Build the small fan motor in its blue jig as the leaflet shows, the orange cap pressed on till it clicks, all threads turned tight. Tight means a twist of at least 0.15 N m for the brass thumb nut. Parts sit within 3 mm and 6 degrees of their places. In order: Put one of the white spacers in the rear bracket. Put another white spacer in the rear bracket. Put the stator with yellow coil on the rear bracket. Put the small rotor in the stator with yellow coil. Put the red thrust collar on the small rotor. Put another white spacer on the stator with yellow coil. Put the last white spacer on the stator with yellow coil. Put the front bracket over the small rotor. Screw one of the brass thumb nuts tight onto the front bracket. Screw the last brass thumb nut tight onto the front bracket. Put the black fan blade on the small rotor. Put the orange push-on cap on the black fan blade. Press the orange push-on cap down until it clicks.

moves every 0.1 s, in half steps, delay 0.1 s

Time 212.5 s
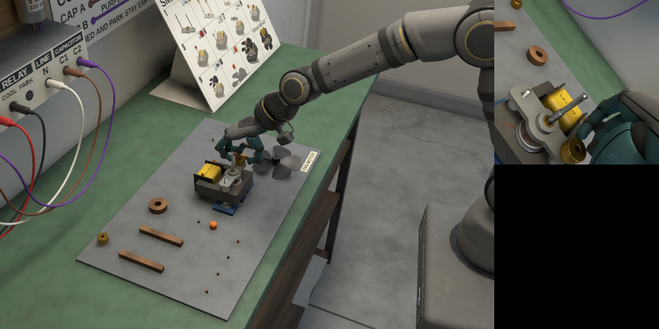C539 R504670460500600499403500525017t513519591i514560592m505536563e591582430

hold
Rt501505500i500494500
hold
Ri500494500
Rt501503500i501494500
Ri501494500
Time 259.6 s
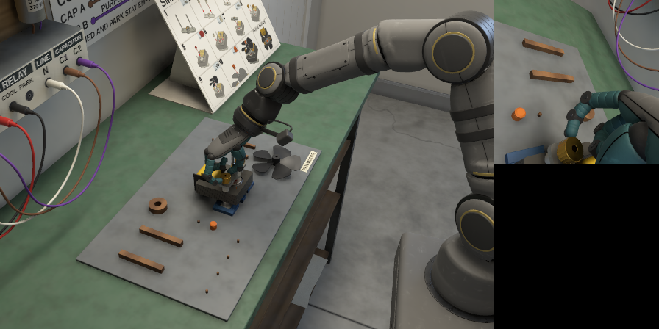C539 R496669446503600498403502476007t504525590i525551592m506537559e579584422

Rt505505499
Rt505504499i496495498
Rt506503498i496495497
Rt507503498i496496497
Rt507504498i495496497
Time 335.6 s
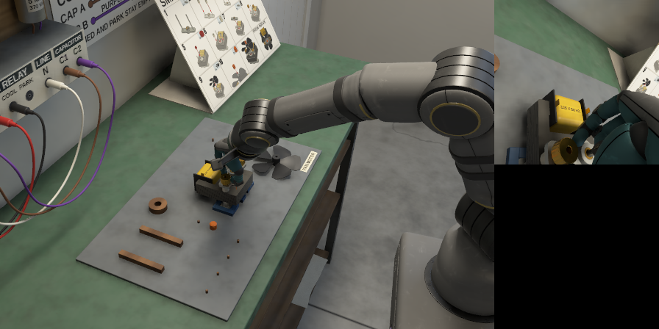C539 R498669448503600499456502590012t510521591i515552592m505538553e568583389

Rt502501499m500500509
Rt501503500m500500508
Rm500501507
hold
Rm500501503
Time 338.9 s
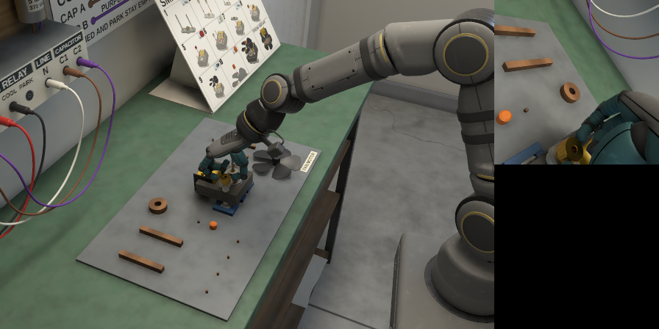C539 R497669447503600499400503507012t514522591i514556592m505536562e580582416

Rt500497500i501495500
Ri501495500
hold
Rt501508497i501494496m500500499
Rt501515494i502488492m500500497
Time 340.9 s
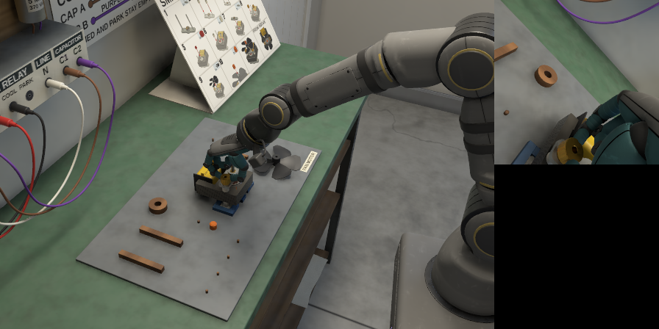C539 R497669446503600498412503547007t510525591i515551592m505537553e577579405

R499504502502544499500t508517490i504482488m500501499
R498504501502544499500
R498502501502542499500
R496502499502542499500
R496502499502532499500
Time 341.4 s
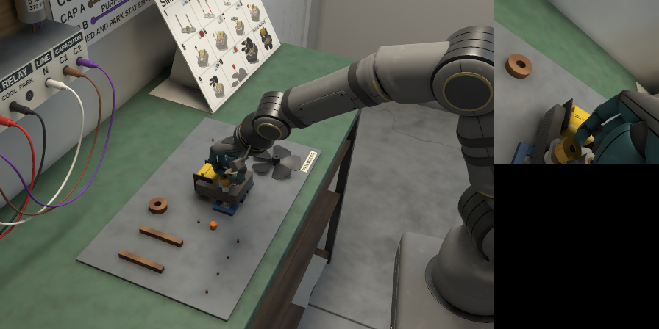C539 R498669447503600498430503571007t509525591i515550592m505538553e573580396

R493502498502520499500
hold
R493502498t510517490i503484489
hold
hold
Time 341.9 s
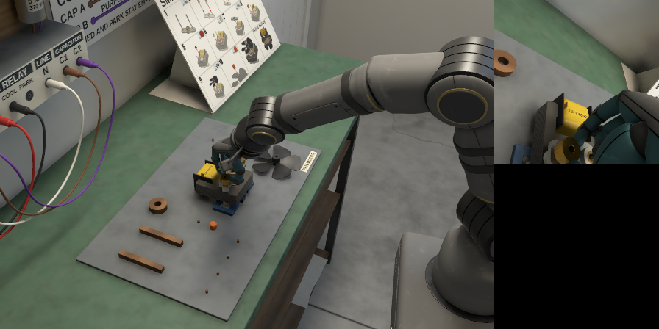C539 R498669447503600498443503582006t509526591i516549592m505538553e570582392

R493502498500510500500
R493502498500526500500
R493502496502528499500
hold
R491502496502508499500
Rt512517490i503485490
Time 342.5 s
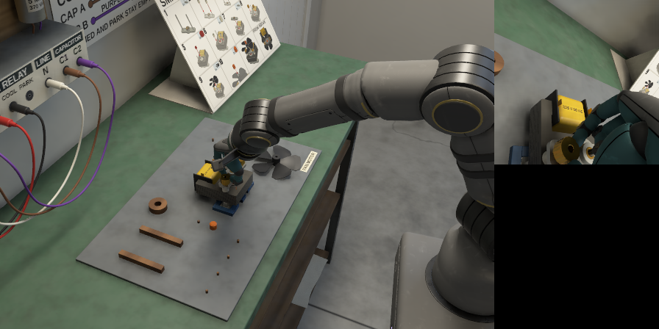C539 R498669447503600498455503589005t508526591i516549592m505538553e568583389

hold
R491502496
R496502501
hold
hold
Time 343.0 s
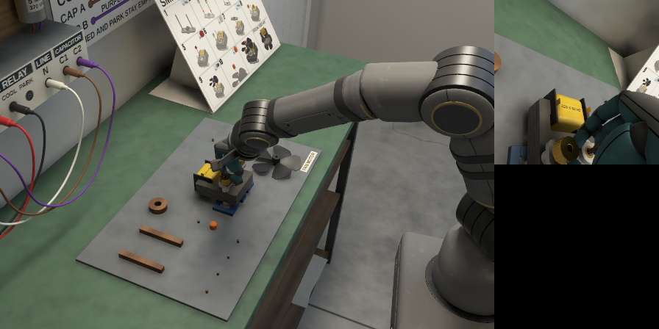C539 R498669447503600499456503590005t509526591i515548591m505538552e568583389

Rt511517489i503487492
R498500501500500500500
hold
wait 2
R498500501500500500500
hold
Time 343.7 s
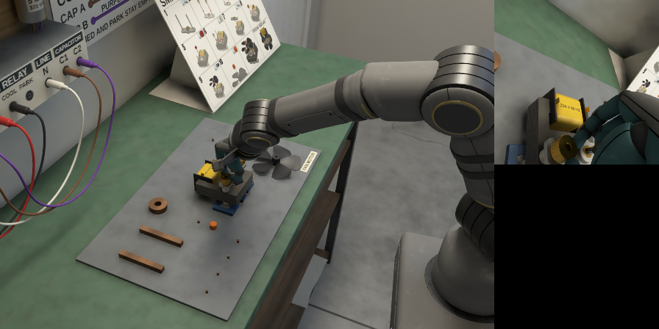C539 R499669447504600499455502589005t511526591i515548591m505539552e568583389

Rt511517488
R498500501
hold
Rt506510495i501493496
Rt499500500i500501500
Rt499499500
Rt500498500i500502500
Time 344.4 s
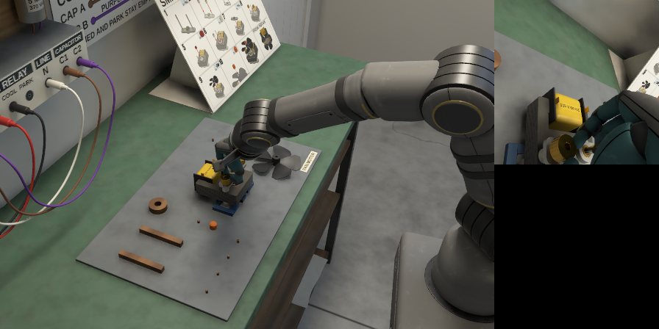C539 R499669447504600500454502589005t511526591i515548591m505539553e569583389

Rt501497500i500503500
Rt501497500i500503500
Rt502492499i499509500m500498503
Rt502491500i498509500m500499504
Rt502496499i499507500m500499507
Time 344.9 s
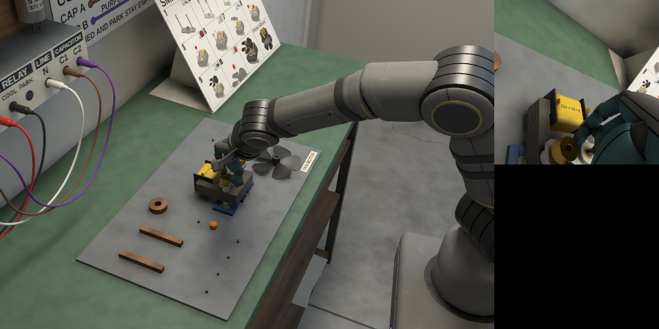C539 R499669447504600499455502589014t512519591i515555592m505537554e569583389

Rt502501500m500500506
Rm500498508
Rm500500508
Rm500501507
Rm500502505
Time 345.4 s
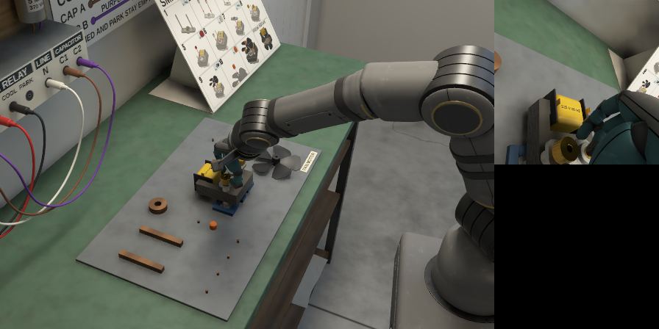C539 R498669447504600500455502589017t514518591i514560592m505535563e569583389

hold
Rm500501503
R498502501498494501500m500501502
R493504498497480503500m500501501
R491504496497468503500m500500499
R493502498497462503500m500499496
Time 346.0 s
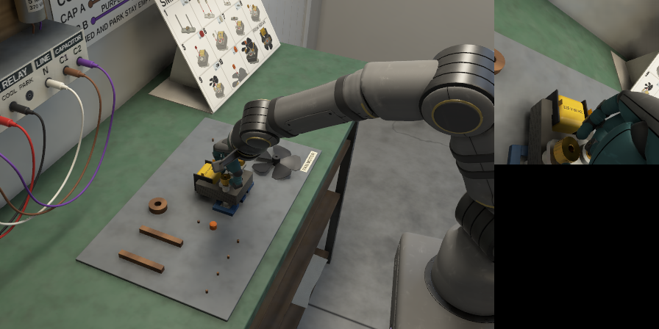C539 R498669447504600499451503587017t514519591i514560592m505537569e569582390

R496500499498460501500m500499495
R498500501498458501500m500500495
R500500500498458501500m500500497
R501498502498458501500
R499498502498458501500
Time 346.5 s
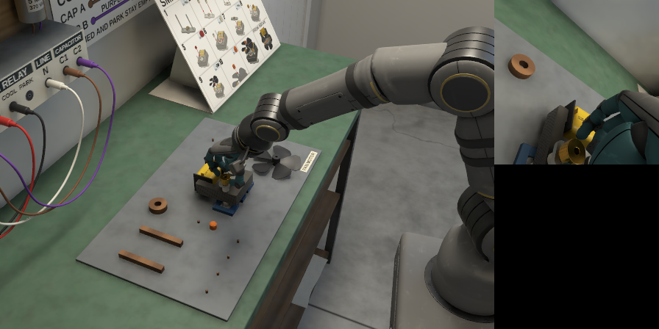C539 R497670446503600499429503570017t514519591i514560592m505537563e573580398

R499498502499458502500
R498500501497458503500
R500500500498458501500
R500498500498458501500
R498498501498458501500
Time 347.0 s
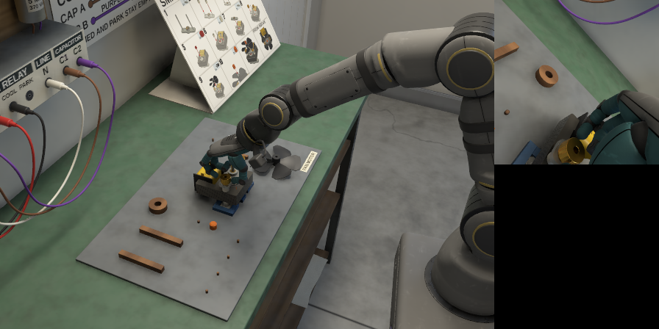C539 R497670447503600499409503541017t514519591i514560592m505537562e578580407

R499500502498458501500
R499500502498458501500
R500500500499466502500
R500498500499480502500
hold
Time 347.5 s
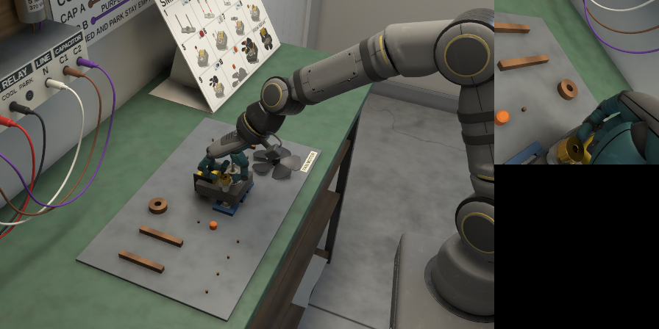C539 R497670447503600499401503510017t514519591i514560592m505537562e580581416

hold
hold
R501502498499500498500
R500502494
hold
hold
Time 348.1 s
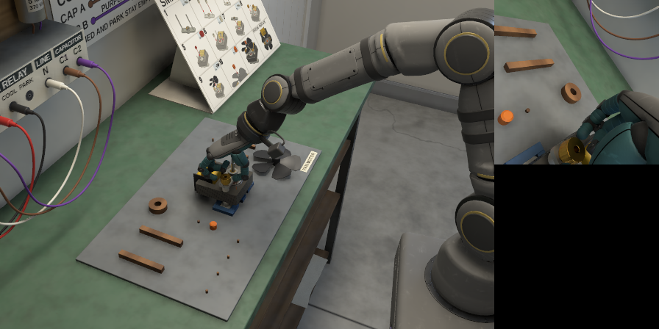C539 R497670446503600498400503507017t514519591i514560592m505537562e581582417

hold
Rt500503500i500497500
Rt500505500i500495500
hold
R501500502499502498500i501495500
R501500502501516498500t500500499i500495500
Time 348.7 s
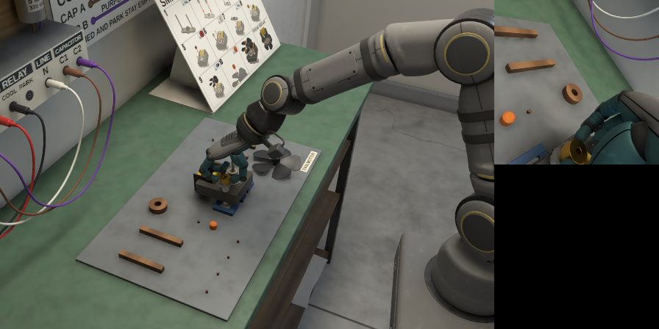C539 R497670446503600498400503507011t514522591i514555592m505537562e581581416

R500500500502530499500t500497500i501495500
R500500500502540499500t500499499i500499499
R502500499502544499500t501506497i501494496m500500499
R502500499502546499500t501514495i502488493m500500497
R502498501502546499500t502517492i503484490
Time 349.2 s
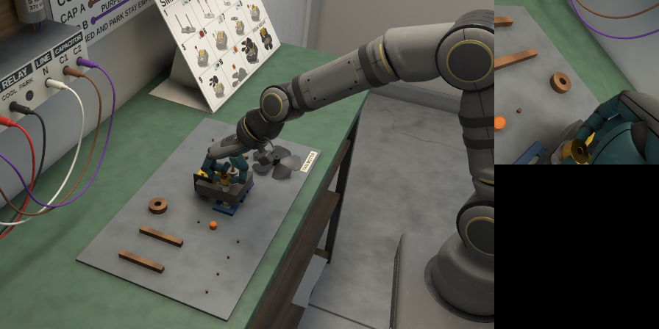C539 R497670446504600498405504532008t514523590i515552591m505537562e579580411

R501498502502544499500t502516493m500500497
R501498502502544499500t504517492i504482490m500500497
R501500502502544499500t504515493i502484491
R501500502502544499500t505516492i502483490m500500497
R503500503502530499500t506517491i503482489
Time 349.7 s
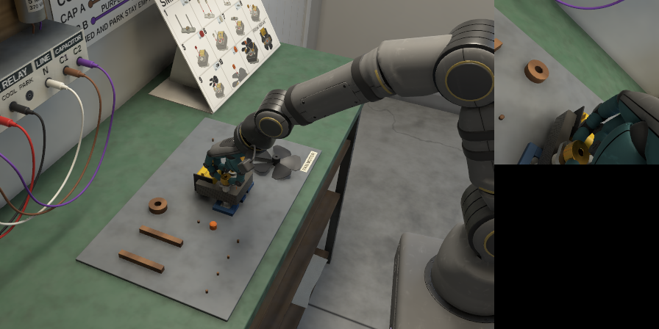C539 R497670445503600498421504562007t510525590i515552592m505537557e575580401

R503500503502516499500t507517491m500500498
Rm500500498
hold
hold
R503500503499518498500t507517491m500501499
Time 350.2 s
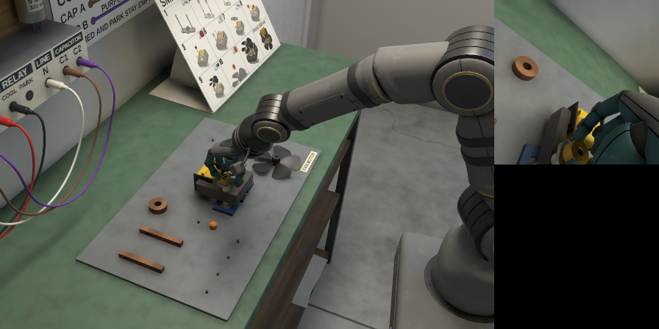C539 R497670445503600499428503569007t510525590i516552592m505537554e574580397

R503500503499532498500
R503500503501544498500
R503500503502544499500
R502500501502532499500
Rt509517490i502483489m500500499
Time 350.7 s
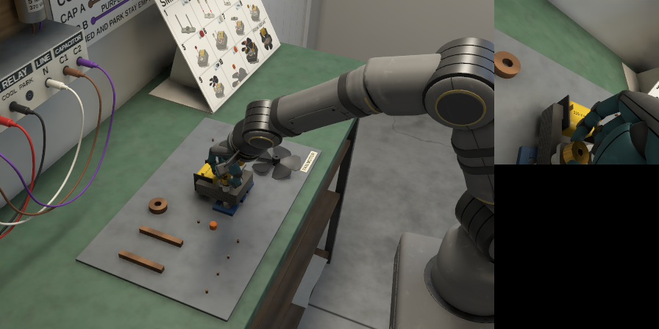C539 R497670446503600499444503583007t509525591i517552592m505538553e570582392

hold
hold
hold
R501498502500500500500
Rt510518490
hold
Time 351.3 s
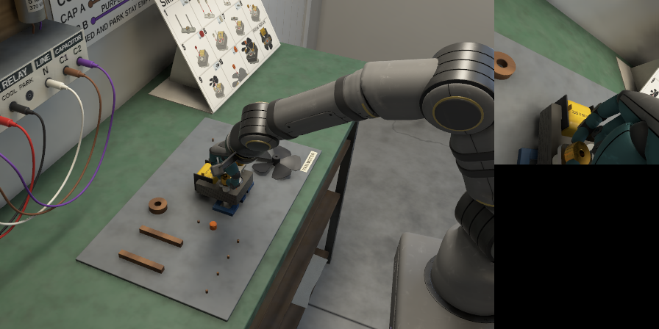C539 R496670445503600499449502586008t510525591i515552592m505538552e569582390

R502500501
R501500502500500500500
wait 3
Rt509518491i503484490
Rt505509496i501492496
Rt500499500i500499500
Ri500501500
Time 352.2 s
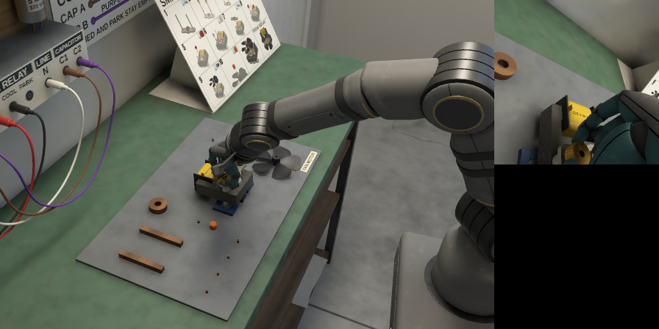C539 R496670445503600500448502586008t512524591i515552592m505538552e569582390

Rt500498500i500502500
Rt500497500i500503500
Rt499496501i499504500
Rt500494500i499507499m500499504
Rt502498499i499505499m500498506
R500498500m500498506
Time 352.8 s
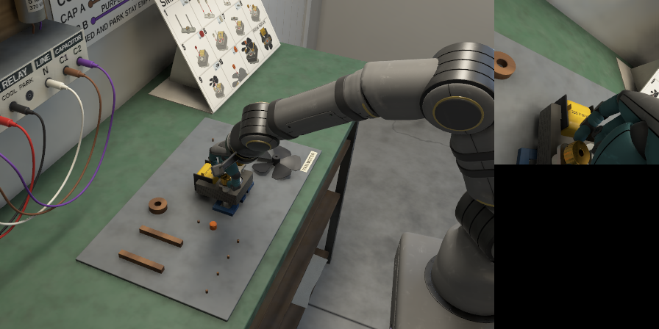C539 R497670445503600500449502586014t511520591i515556592m505538552e569582390

Rm500500505
Rm500501504
Rt501500500m500501503
hold
Rm500500501
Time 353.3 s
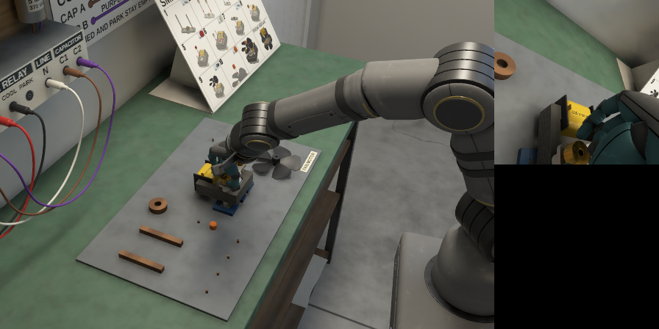C539 R497670445503600500449502586017t514519590i514560591m505536562e569582390

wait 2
R501490502498502501500
R503474503498504499500
R505452505
R503434503
R501430502
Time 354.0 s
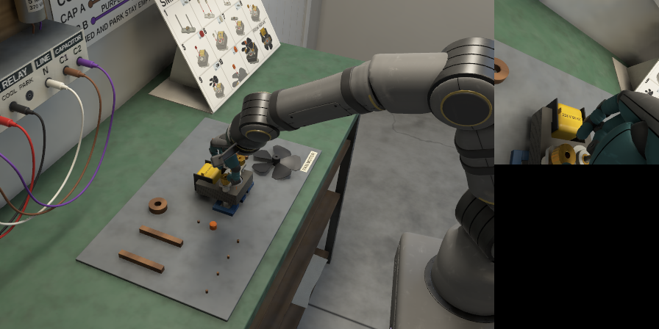C539 R497664446503600498450503587017t514519590i514560591m505536562e571581391

R500442500
R500462500
hold
R499494502
hold
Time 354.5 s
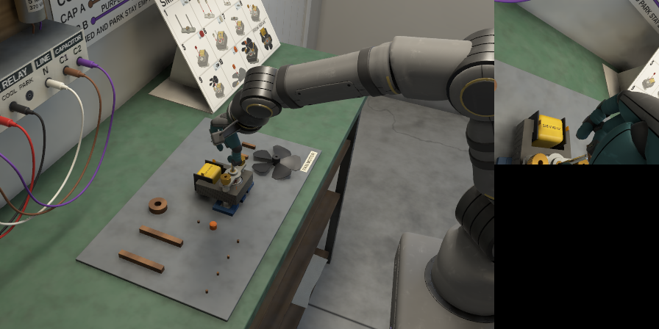C539 R497654446504600498450503587017t514519590i514560591m505536562e577579392

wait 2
Rt500500501i499501502
Rt500495508i498508509
Rt501484513i498519513
Rt501475512i500525510
Rt501476505i501520503
Rt498485500
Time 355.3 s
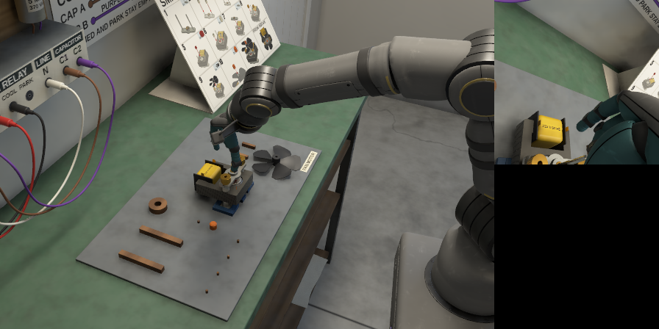C539 R497654446504600498450503587048t515500605i512584605m505536562e576579392

hold
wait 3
R498500499499498502500
R494506491492498508500
R485512483484498517500
R477516475474500526500
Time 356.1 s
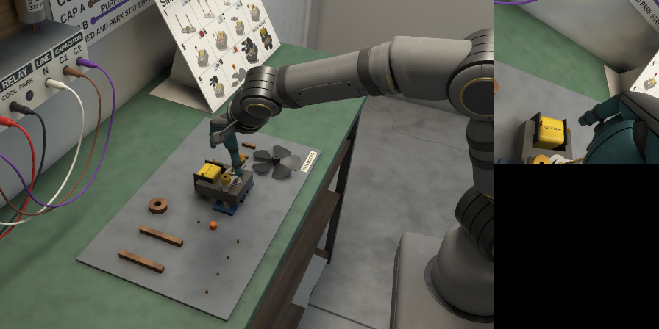C539 R497655445502600497450503586060t513490603i513587604m505536562e577579392

R469514469468502536500
R464504473465506547500
R462492481468512556500
R465478501472522564500
R476466525476536566500
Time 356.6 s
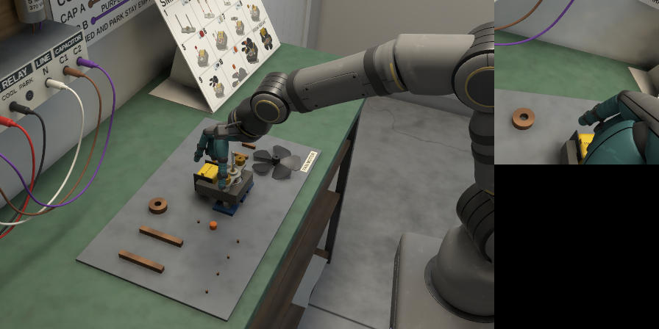C539 R490657439477595478450508586060t513490603i513587604m505536562e579578396

R494460553482550563500
R521460577490562556500e530492511
R550470592496572547500e529494509
R582484604501580533500e531494506
R608500599501584518500e528494503
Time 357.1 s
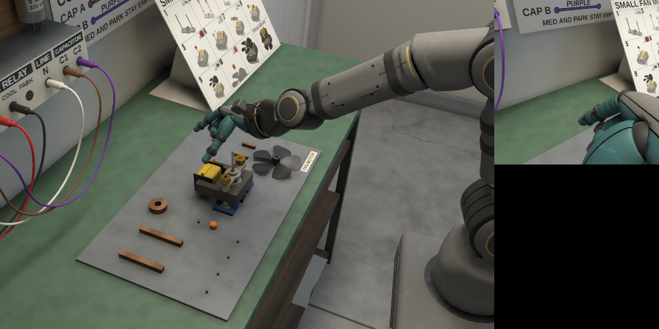C539 R486648448429568483478502598060t513490603i513587604m505536562e586576399

R625514587500582506500
R632524568499576496500
R627528549497568490500
R612528530496556486500
R587524516494544487500
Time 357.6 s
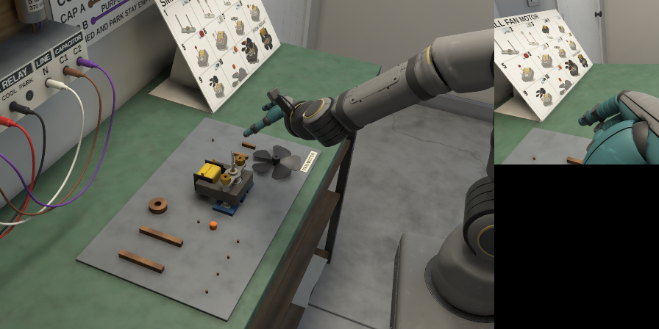C539 R512649469427561530539501592060t513490603i513587604m505536562e592575399

R558518507495528491500
R528510503
R509504502499506498500
hold
hold
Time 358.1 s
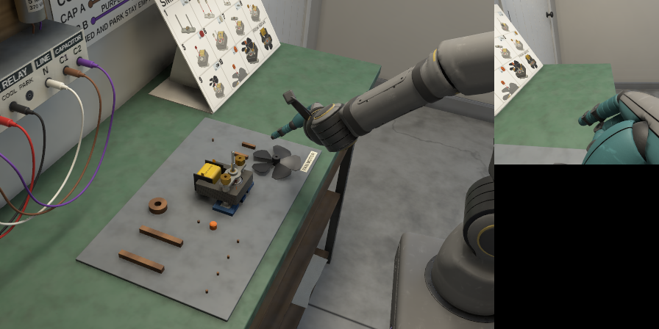C539 R529654472441567545561500579060t513490603i513587604m505536562e593574398

hold
hold
R499502502t500502501i500499500
R498516501t500510501i500494501
R498534501t500516501i500489501
R498556501t500511501i500490500
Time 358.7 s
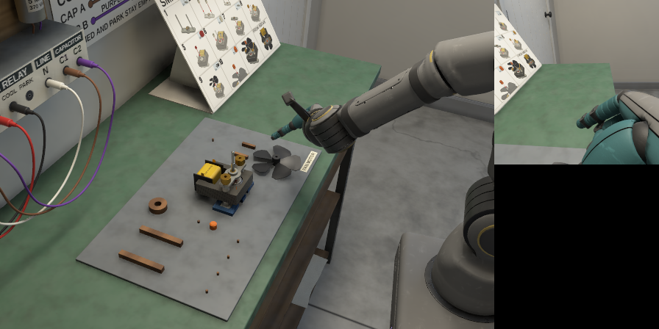C539 R529654472442567546562500579056t513492604i513584606m505536562e592575399

R499572502t500508499
R501576502498498501500t500504499i500494499
R500570500t500508499i500491499
R500552500t500510500i500489500
R500534500500500500500t500510500i500495500
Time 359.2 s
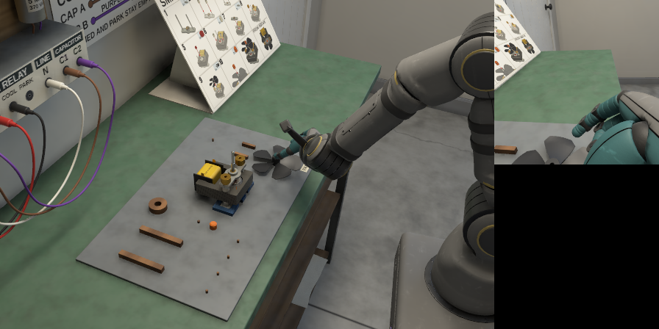C539 R528670472441567545561500579031t513509605i513568605m505536562e581578403

R500516500t500503500i500495500
R500506500t500502500
Rt500503500
Rt500507499i500493499
Rt500502500i500499500
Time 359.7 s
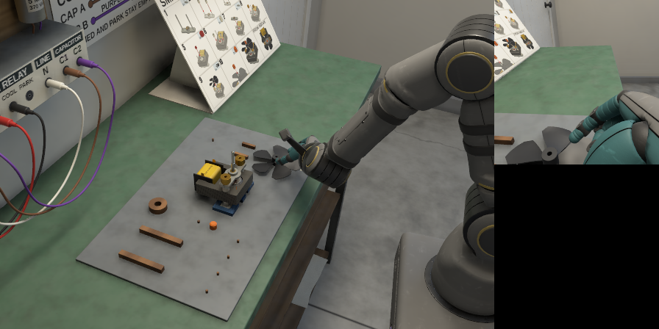C539 R528674472441567545561500579020t513516605i513561605m505536562e577579404

R499502502t500505499i500495499
R495508512t500499500i500502500
R492516523
R486526533
R483534536
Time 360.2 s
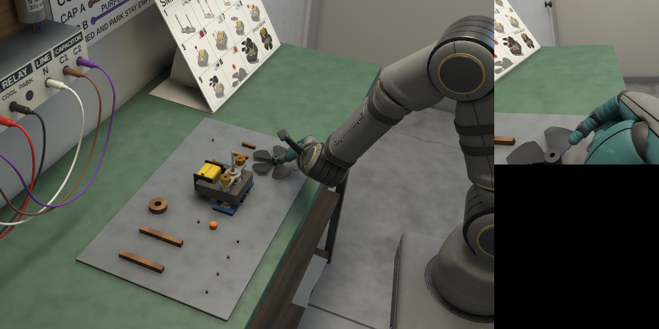C539 R528675474441567545561500579016t513519604i513559605m505536562e575580405

R483530529
R488522518
hold
R499504502
hold
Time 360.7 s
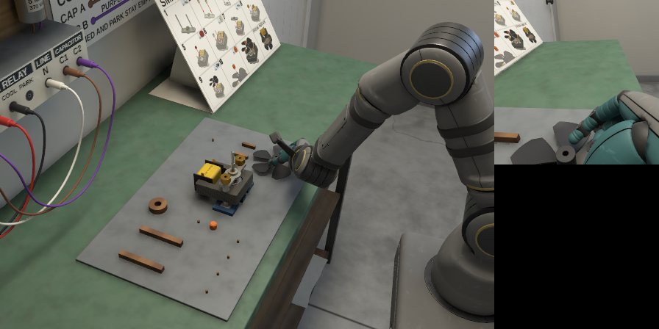C539 R525681479441567545561500579017t513518604i513560605m505536562e569585409

hold
Rt500505500i500497500
hold
hold
Rt500504500i500497500
Rt500503500
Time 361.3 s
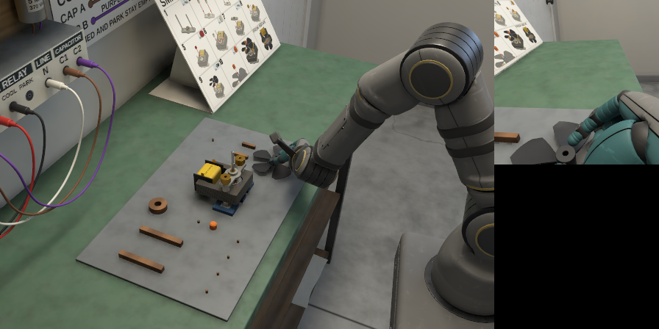C539 R525681479441567545561500579012t513523604i513557605m505536562e569585409

Rt500503500i500497500
R498500501t500504500i500497500
Ri500497500
Rt500499500i500499500
Rt500503499i500497499
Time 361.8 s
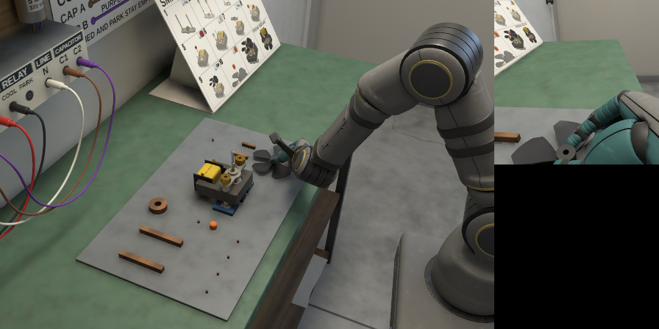C539 R525681479441567545561500579007t513527605i513555605m505536562e568585409

Rt500507498i500493498m500500498
Rt501509497i501492498m500500497
Rt501509497
Ri501492498m500500497
R500494500
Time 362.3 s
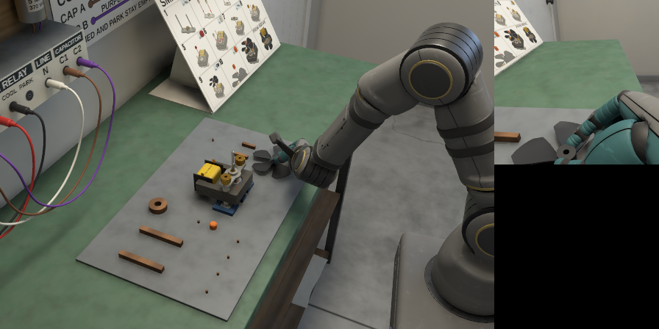C539 R525681479441567545561500579005t513528604i513554605m505536560e568585409

R500482500t500507498m500500497
R499466496
R496446486
R490426472499500498500m500500498
R486408456499498498500
